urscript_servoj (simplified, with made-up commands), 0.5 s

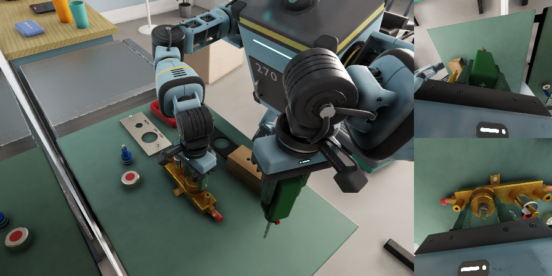R joints 114 -3 -99 72 -88 82 69, 501 78 910, 1 0 -100, 10 -100 0, 50. L joints 143 53 -100 93 109 -103 109, 499 327 1137, -1 0 -100, 93 -37 -1, 42. Torso joints 431. Base. Camera 767 456 1517, -45 -56 -69, -79 61 2
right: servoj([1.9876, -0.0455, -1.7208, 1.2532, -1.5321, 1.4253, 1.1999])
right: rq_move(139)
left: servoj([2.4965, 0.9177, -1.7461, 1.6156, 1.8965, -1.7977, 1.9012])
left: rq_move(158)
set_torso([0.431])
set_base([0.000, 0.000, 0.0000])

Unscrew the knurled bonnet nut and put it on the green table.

right: servoj([1.9761, -0.0505, -1.7021, 1.2408, -1.5429, 1.4528, 0.0007])
right: rq_move(161)
left: servoj([2.4980, 0.9177, -1.7452, 1.6161, 1.8976, -1.7994, 1.9020])
left: rq_move(186)
set_base([0.000, 0.000, 0.0001])
